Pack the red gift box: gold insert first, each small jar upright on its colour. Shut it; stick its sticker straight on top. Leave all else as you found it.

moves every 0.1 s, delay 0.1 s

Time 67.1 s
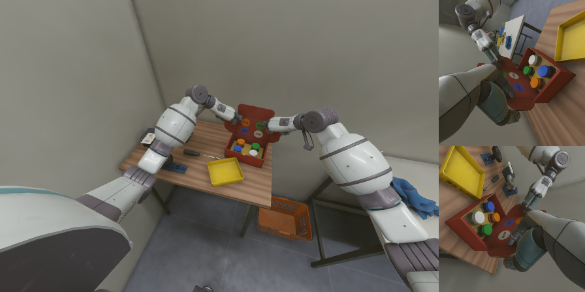C546 R574624395520579559407496537037t520522653i530571655m506588655e627614258 L517622419526579556408504538038t521477653i530425655m506411655e423628320 E522546

R492501497500501500500i500494500 L503500492i500505500
R492501497t501504500i500498500 L504500493i500505500
R491500498t501509499i499498498m500498499 L505500493i500505500
R490500500t502513498i499496497m500497499 L507501493i500505500
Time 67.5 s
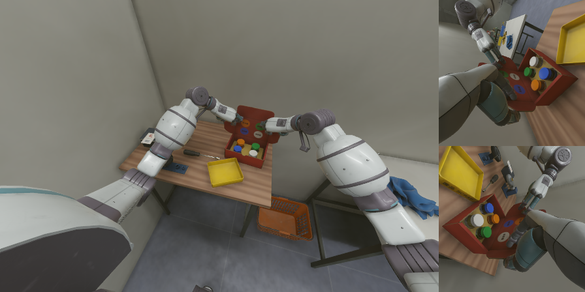C546 R571624394521578558408496538034t521523653i530566654m506588654e626615258 L518622416526579556407504537036t521477653i530431655m506411654e423629319 E522546

R489500501t502515498i499495498m500496499 L509500493t501496500i500501500
R492501501i500496499 Lt501492499i500502498m500502499
R496500501t501510498i500496499m500497499 L503500499t501487498i500504497m500503499
R499500501t500509499i500496500m500496500 Lt501486498i500505498m500504499
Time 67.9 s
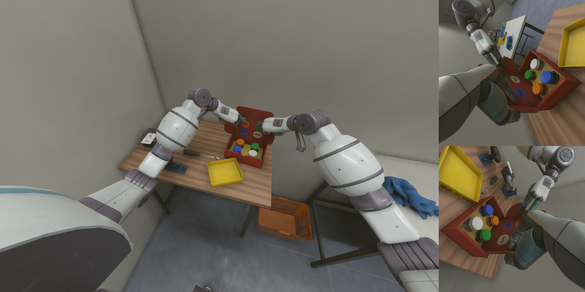C546 R568624394521579558408496538019t522534652i529561652m506584653e625615259 L520622414526579556407504537029t521473653i530435653m506412654e424630318 E522546

Rt500508499i500497500
Ri500497500m500497500 Lt501490499i500504500m500503500
Rt501508498i500496499m500496499 Lm500503500
Ri500496499m500496499 Lt501492499i500504500m500504500
